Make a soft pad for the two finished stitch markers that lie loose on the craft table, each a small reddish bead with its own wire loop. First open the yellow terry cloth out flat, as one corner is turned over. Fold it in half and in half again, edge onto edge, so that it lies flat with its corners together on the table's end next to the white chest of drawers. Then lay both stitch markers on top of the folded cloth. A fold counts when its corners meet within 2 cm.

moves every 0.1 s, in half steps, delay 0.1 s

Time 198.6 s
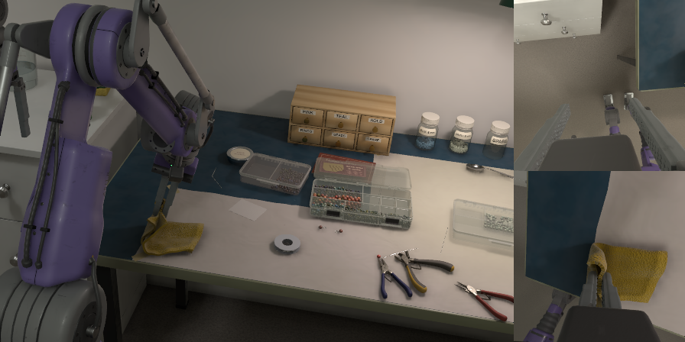C533 R463697512468595502595532495006e457575435 L386656519500600500598500482080e363562423

R543524498503500540500
R537526499501500532500
R531526497501500526500
R525522497499500522500
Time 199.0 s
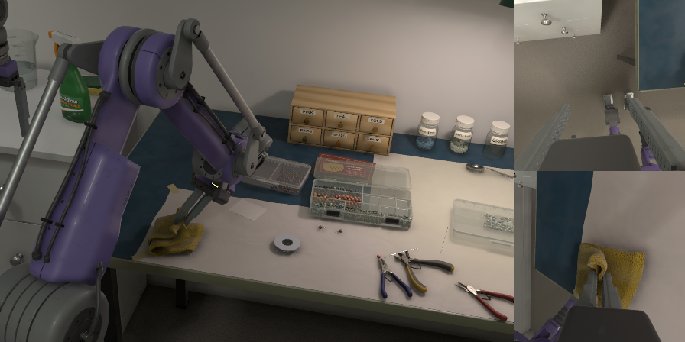C533 R472702511443582504582557496006e470585442 L386656519500600500598500482080e363562423

R515514500499500513500
hold
hold
hold
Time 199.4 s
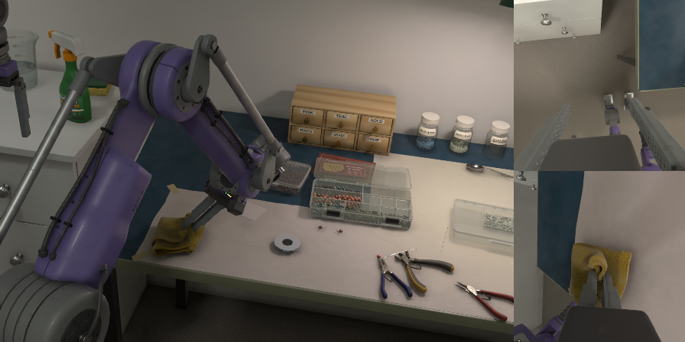C533 R475705511437578504577563496006e476591446 L386656519500600500598500482080e363562423

hold
R500500500501500502516
hold
hold
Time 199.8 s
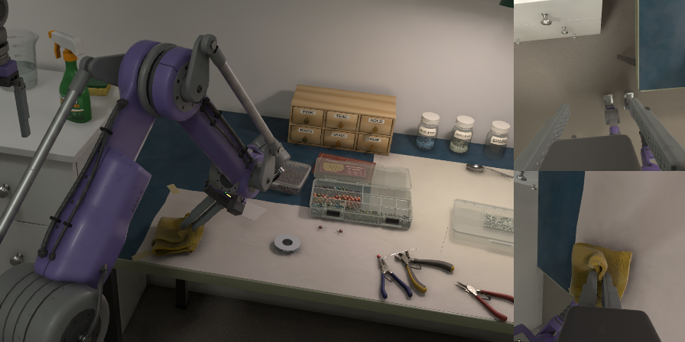C533 R475704511437577504577563496014e476591446 L386656519500600500598500482080e363562423

hold
R502498499
R515486500
R528472498499502498500
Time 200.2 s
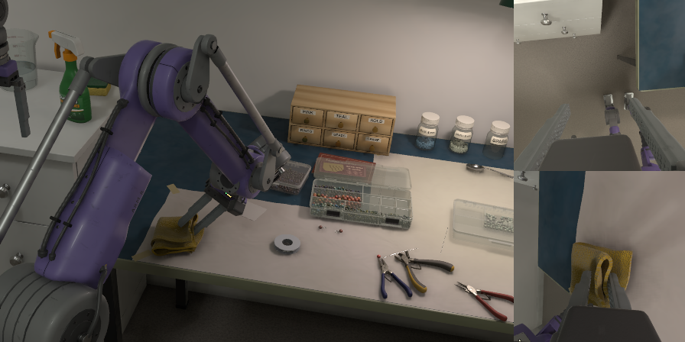C533 R475704511437577504577564496022e476591446 L386656519500600500598500482080e363562423

R530464499498504495500
R526464499497506488500
R518474501494512472500
R507484501491520460500
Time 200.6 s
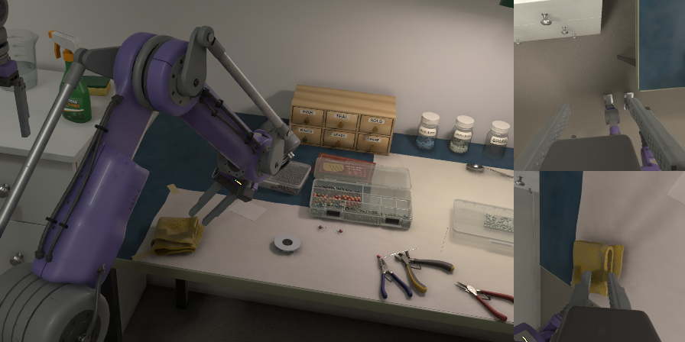C533 R482697511442582504581558492022e475587442 L386656519500600500598500482080e363562423

R499488503490524454500
R499488503489524452500
R499488503489522452500
R499488503491522456500
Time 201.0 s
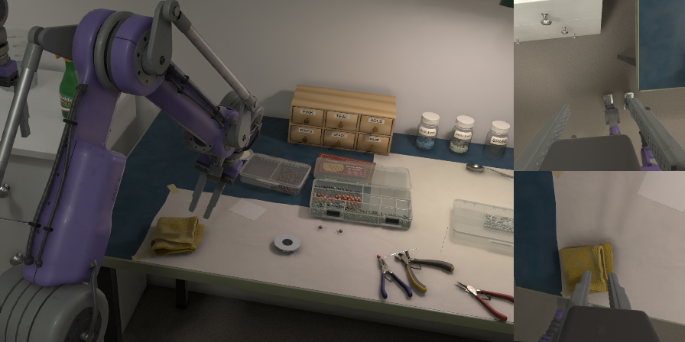C533 R482694511474596504593526473022e465577435 L386656519500600500598500482080e363562423

R499490503492518464500
R498492501494514472500
R500496500495508485500
hold
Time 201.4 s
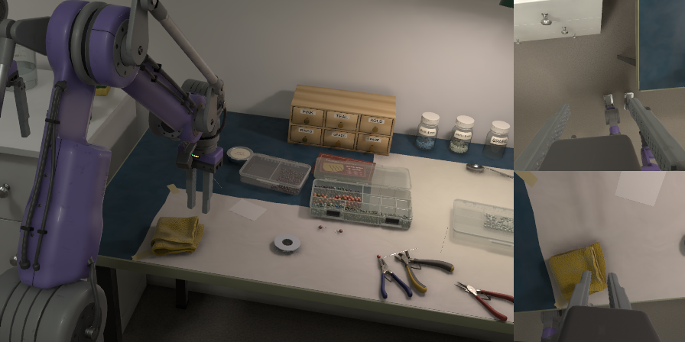C533 R482692512499600501592501461022e458573431 L386656519500600500598500482080e363562423

R500502500500500500500
hold
R500500500500502500500
R499504503500514500500
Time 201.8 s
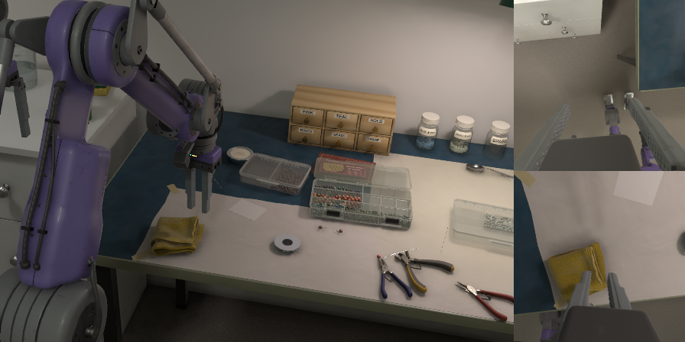C533 R482692512500600500592500460022e457573431 L386656519500600500598500482080e363562423

R497510503500530500500
R497516503500544500500
R496518506500552500500
R496518506500556500500
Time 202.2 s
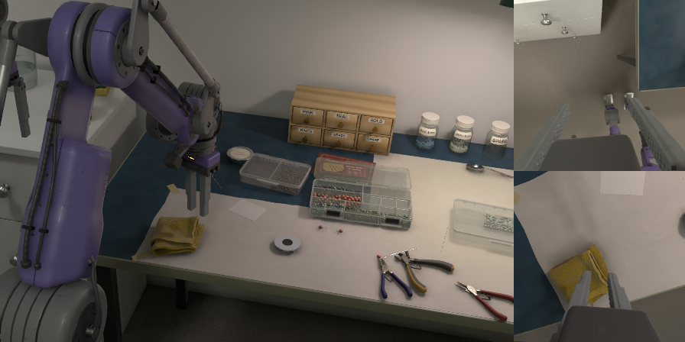C533 R481694512500600500579500439022e458574433 L386656519500600500598500482080e363562423

R496518506500558500500
R495518504500556500500
R495520504500550500500
R497524503500536500500
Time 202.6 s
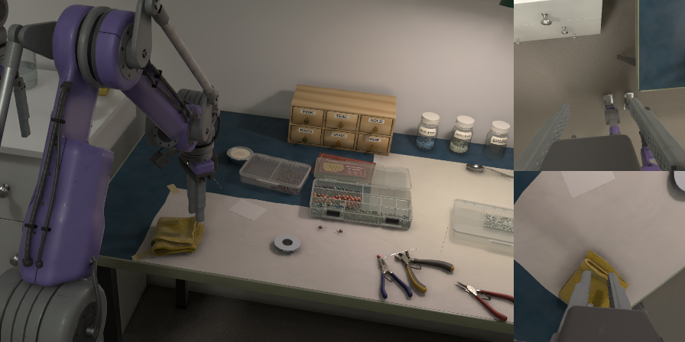C533 R480698514500600500547500412022e458576436 L386656519500600500598500482080e363562423

R497530503500520500500
R499536503500508500500
R501536502
R500522500
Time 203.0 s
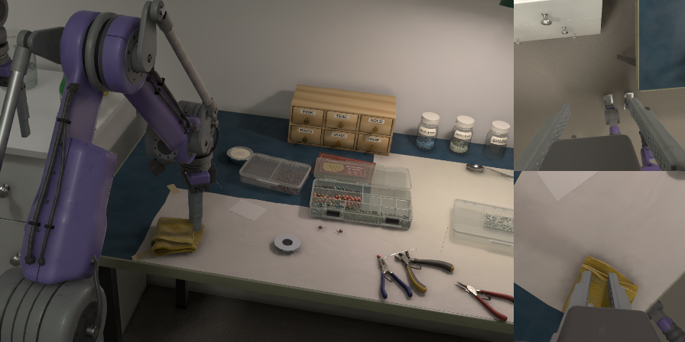C533 R480705514500600500534500406022e459579440 L386656519500600500598500482080e363562423

hold
hold
hold
R500480500
R504458500
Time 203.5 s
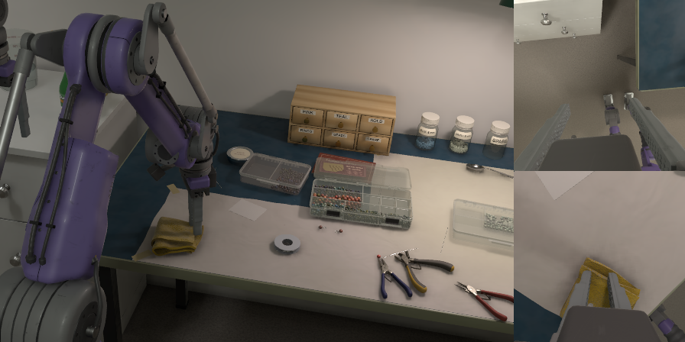C533 R480707514500600500535500406022e459581441 L386656519500600500598500482080e363562423

R521450502500502500500
R545454506
R576468512
R602482517500502500500
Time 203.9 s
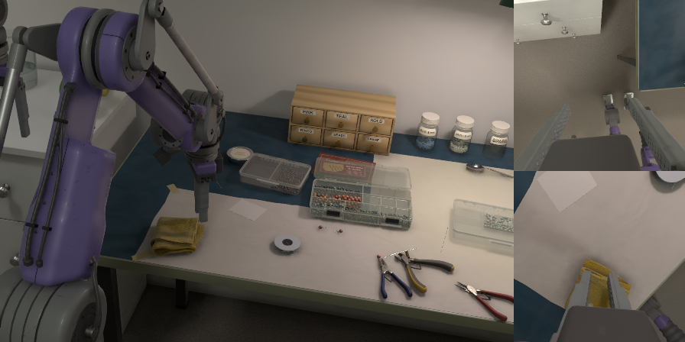C533 R485697515500600500534500406022e459577436 L386656519500600500598500482080e363562423

R614490519
R618490517500502500500
R618490517500502500500
R616490518500502500503
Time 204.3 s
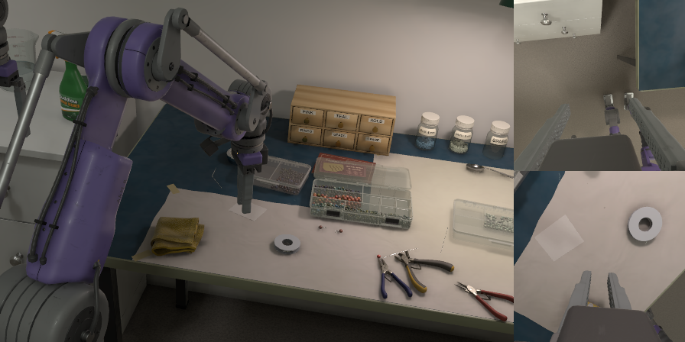C533 R508694519500600500533500405022e468582439 L386656519500600500598500482080e363562423

R616492518500502500500
R611496518
R597512515501502497500
R577528511
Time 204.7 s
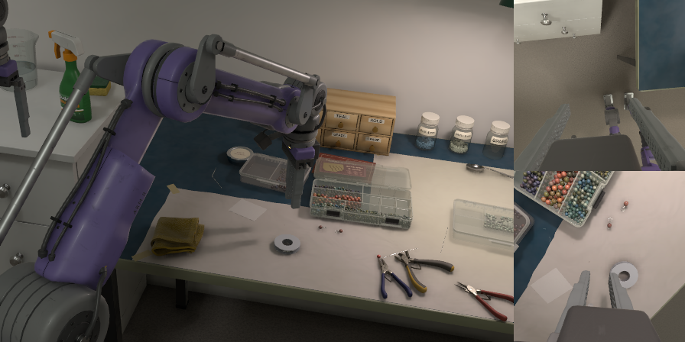C533 R533692522499600499531500405025e479591444 L386656519500600500598500482080e363562423

R557532509
R541526508
R521516503
hold
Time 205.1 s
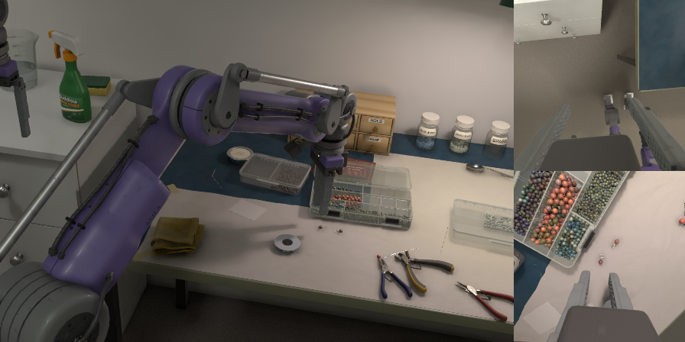C533 R547698524500600500531500405025e487601448 L386656519500600500598500482080e363562423

hold
hold
R500518500
R500534500
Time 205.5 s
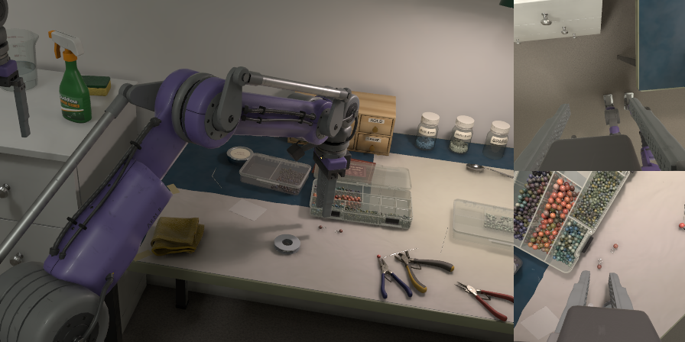C533 R547699524500600500531500405025e487602448 L386656519500600500598500482080e363562423

R500540500
R500536500500500500497
R500532500
R500528500
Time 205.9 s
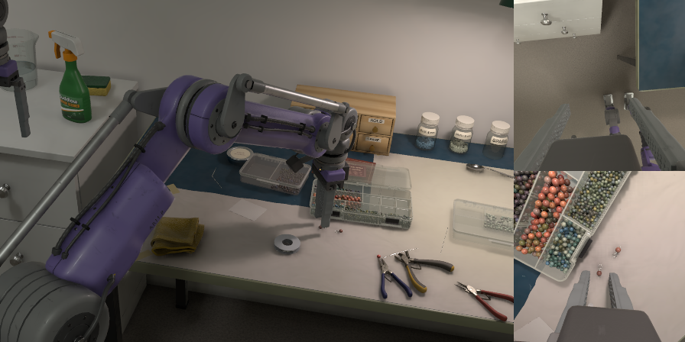C533 R547707524500600500531500405024e489605449 L386656519500600500598500482080e363562423

R500518500
hold
hold
R500498500500500500484
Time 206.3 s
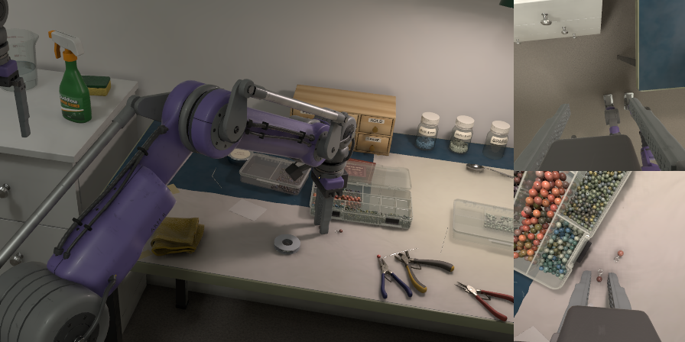C533 R547711524500600500531500405022e489607450 L386656519500600500598500482080e363562423

hold
R500500500
hold
hold
R500500500500500500497
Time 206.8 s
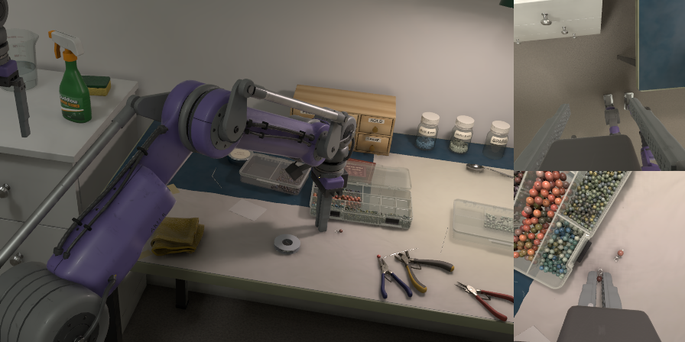C533 R547710524500600500531500405006e489607450 L386656519500600500598500482080e363562423

hold
hold
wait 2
R500474500
R496448500
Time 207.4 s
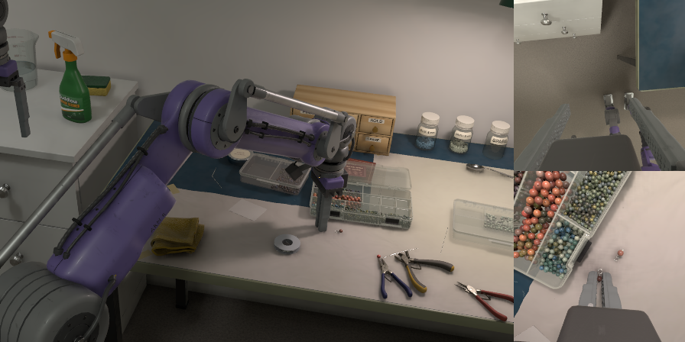C533 R547710525500600500531500405006e489607450 L386656519500600500598500482080e363562423

R467436495
R434438490
R402458487
R381482484
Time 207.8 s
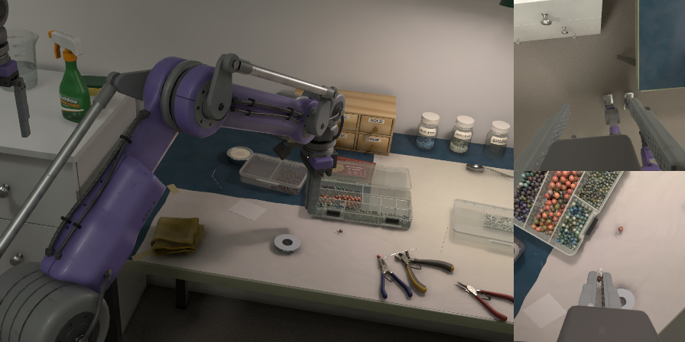C533 R538697523500600500531500405006e484597446 L386656519500600500598500482080e363562423

R372494484
R372496484
R372496484499500503500
R371496482
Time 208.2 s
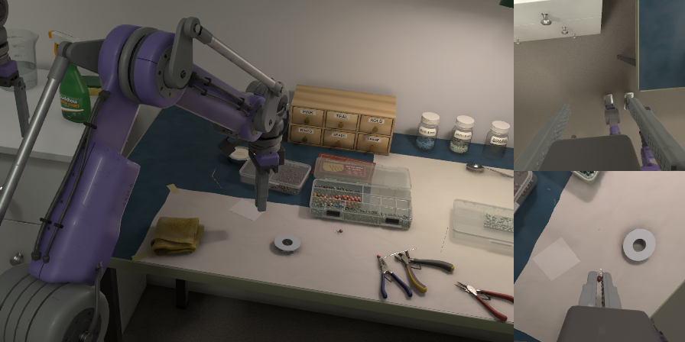C533 R510695520501600500531500405006e471584441 L386656519500600500598500482080e363562423

R371496482
R374496483
R383500485
R399508486
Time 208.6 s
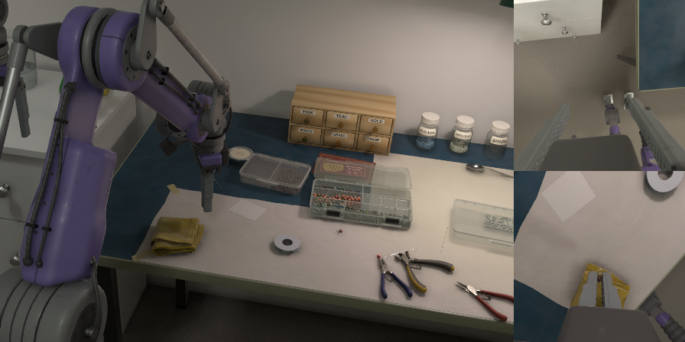C533 R482695516500600500531500405006e460577436 L386656519500600500598500482080e363562423

R437530491
R475548498
R496548502
R500534500
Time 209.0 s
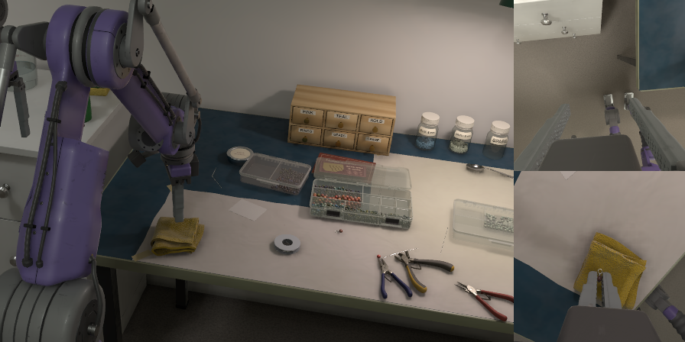C533 R471702514500600500531500405006e455577437 L386656519500600500598500482080e363562423

R500518500
hold
hold
hold
R500500500500500500510
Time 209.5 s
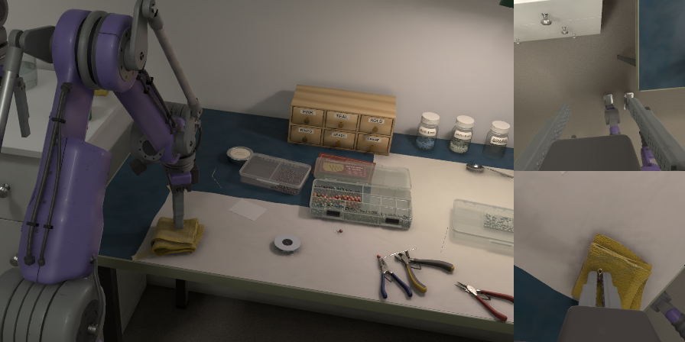C533 R471705514499600500531500405006e456579440 L386656519500600500598500482080e363562423

hold
hold
hold
hold
hold
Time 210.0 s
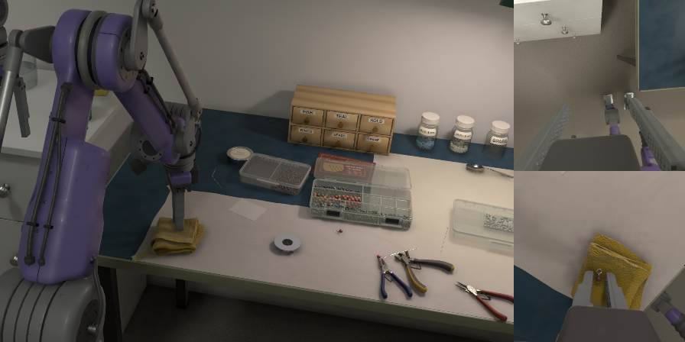C533 R471705514500600500531500405016e456579440 L386656519500600500598500482080e363562423

R500488500
R500464500
R515452500
R540452502500502500500
R571464507500504500503
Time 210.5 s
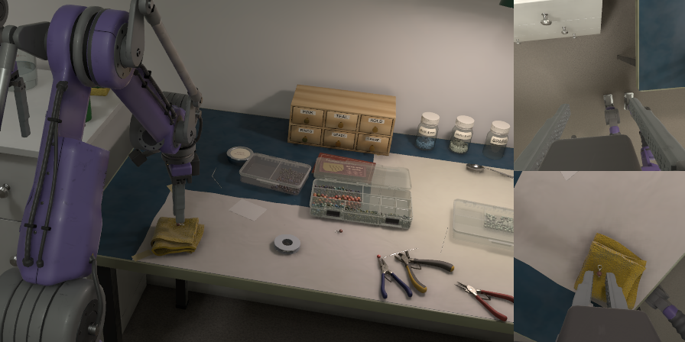C533 R472699514500600500531500405016e456576436 L386656519500600500598500482080e363562423

R601482509500506500500
R619492510500508500500
R624496512500508500500
R624496512499508498500
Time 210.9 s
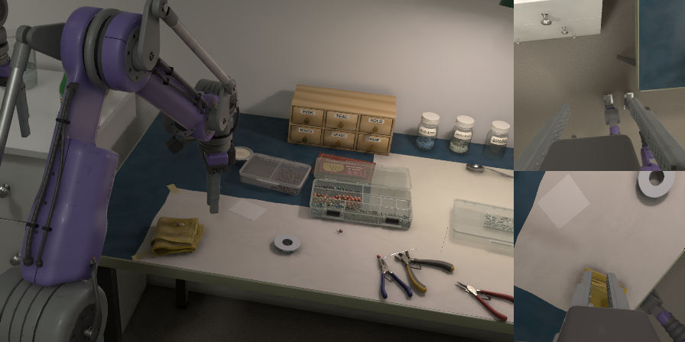C533 R492694516499600500526500404019e462577436 L386656519500600500598500482080e363562423

R626494511501508497500
R626494511501508497503
R625496509500508500500
R623496510500508500505
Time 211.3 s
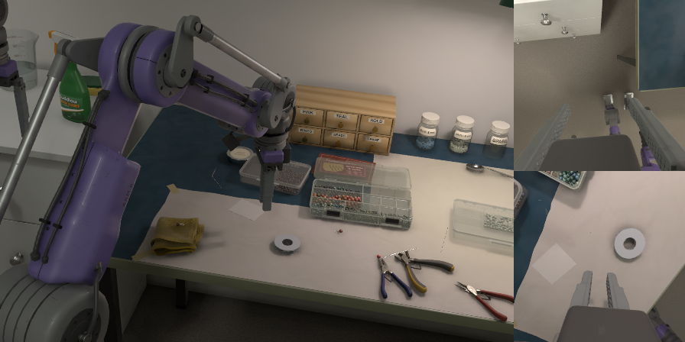C533 R519692519500600500520500402019e472584440 L386656519500600500598500482080e363562423

R621496511501508497500
R612506510501506497500
R596522509500504500500
R576532507
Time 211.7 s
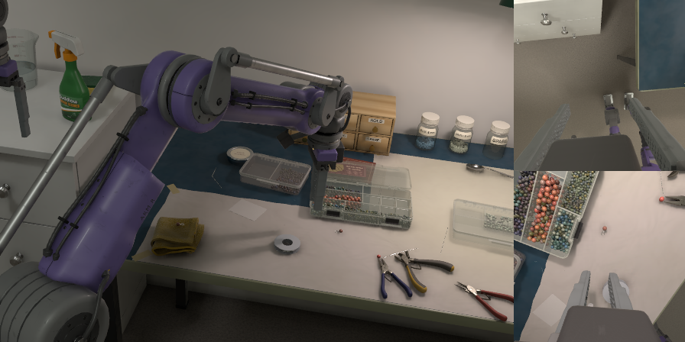C533 R545692521500600500515500401024e485596444 L386656519500600500598500482080e363562423

R554532504
R532522503501500497500
R513510501
hold
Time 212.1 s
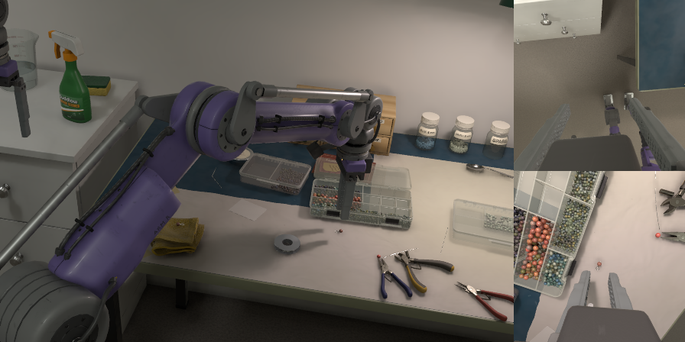C533 R558698522499600499514500401024e493607447 L386656519500600500598500482080e363562423

hold
hold
R498518501
R498536501
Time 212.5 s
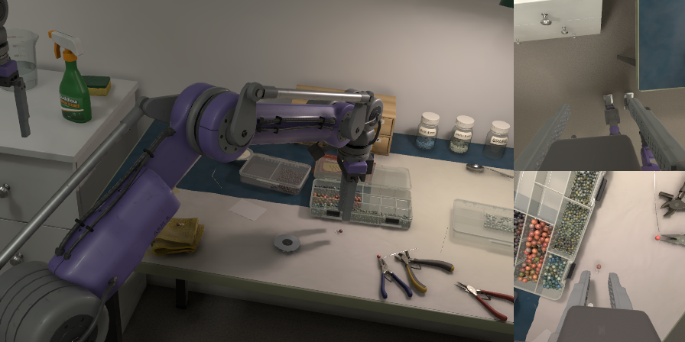C533 R558699522500600500514500401024e493607447 L386656519500600500598500482080e363562423

R499542503500502500500
R501538502500502500497
R500532500
R500528500
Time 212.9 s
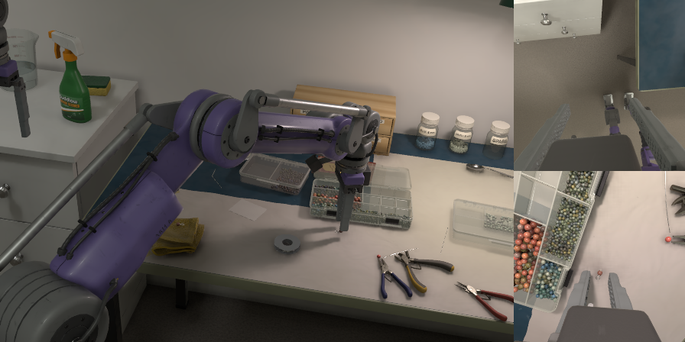C533 R558707522500600500513500401021e494610449 L386656519500600500598500482080e363562423

R500516500
R500506500
hold
R500500500500500500485
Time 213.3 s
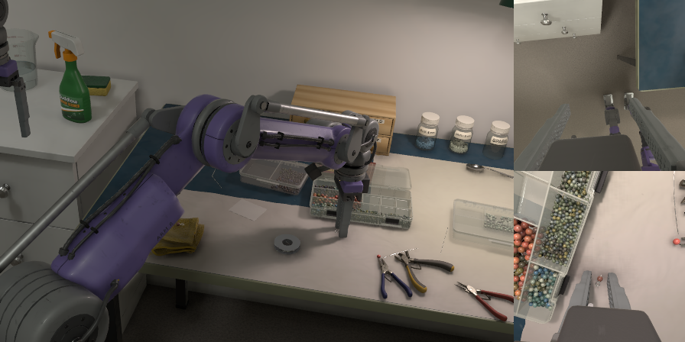C533 R558711522500600500513500401021e494612449 L386656519500600500598500482080e363562423

hold
hold
hold
hold
